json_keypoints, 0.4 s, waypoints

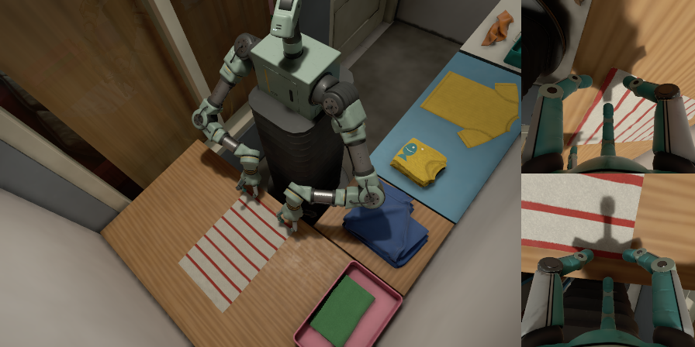R 377 -15 819, 26 3 -97, -36 -93 -13, 51, tips 0 -33 147, 28 16 147, -30 18 147. L 380 234 819, 26 -1 -97, 51 85 13, 52, tips 0 33 146, 30 -17 147, -29 -16 146. Base. Camera 647 613 2204, -23 -42 -88, -68 72 -16
{"right": {"points": [345.8, -18.9, 934.8, 389.2, 18.3, 823.4, 363.9, -47.7, 814.3], "thumb": [0.0, -33.0, 147.0], "index": [28.5, 16.4, 146.9], "middle": [-30.4, 17.5, 147.1]}, "left": {"points": [348.8, 234.3, 934.6, 397.9, 264.1, 823.4, 361.4, 203.2, 814.0], "thumb": [0.0, 33.3, 146.3], "index": [30.3, -17.4, 146.7], "middle": [-28.9, -16.3, 146.3]}, "base": [0.0, 0.0, 0.000]}

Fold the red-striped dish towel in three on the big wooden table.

{"right": {"points": [395.0, -12.0, 938.7, 396.5, 18.7, 817.5, 361.2, -41.9, 822.0], "thumb": [0.0, -33.8, 146.3], "index": [28.4, 16.4, 147.0], "middle": [-28.7, 16.9, 146.8]}, "left": {"points": [398.0, 226.3, 938.4, 399.1, 256.6, 817.1, 363.6, 196.0, 822.1], "thumb": [0.0, 33.7, 146.5], "index": [28.3, -16.4, 146.7], "middle": [-29.1, -16.5, 146.4]}, "base": [-0.1, 0.0, 0.000]}
